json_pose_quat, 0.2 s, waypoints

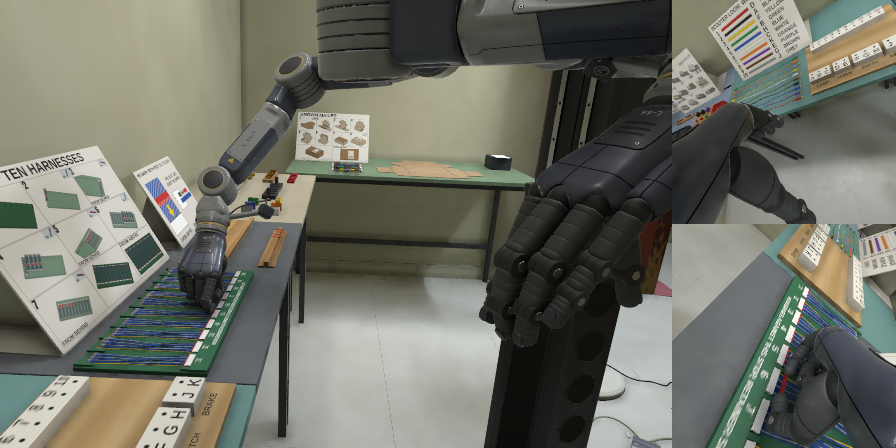R 501 -212 3, 0 0 -100, 36 93 0, 12, tips 17 27 106, 18 65 108, 6 44 73, -10 41 64, -21 39 58. L 302 380 274, 0 0 -100, -100 0 0, 96, tips 15 12 123, 21 -106 124, 4 -106 125, -13 -107 122, -28 -104 102. Base. Camera 559 603 411, -33 -90 -28, -94 33 4
{"right": {"position": [0.501, -0.212, 0.003], "rotation": [0.001, -0.181, -0.984, -0.001], "gripper": 0.012, "thumb": [0.017, 0.027, 0.106], "index": [0.018, 0.065, 0.108], "middle": [0.006, 0.044, 0.073], "ring": [-0.010, 0.041, 0.064], "little": [-0.021, 0.039, 0.058]}, "left": {"position": [0.302, 0.380, 0.274], "rotation": [0.000, 0.707, -0.707, -0.001], "gripper": 0.096, "thumb": [0.015, 0.012, 0.123], "index": [0.021, -0.106, 0.124], "middle": [0.004, -0.106, 0.125], "ring": [-0.013, -0.107, 0.122], "little": [-0.028, -0.104, 0.102]}, "base": [0.000, 0.000, 0.000]}

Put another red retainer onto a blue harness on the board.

{"right": {"gripper": 0.014, "thumb": [0.017, 0.025, 0.106], "index": [0.018, 0.067, 0.108], "ring": [-0.010, 0.040, 0.064], "little": [-0.021, 0.040, 0.059]}}
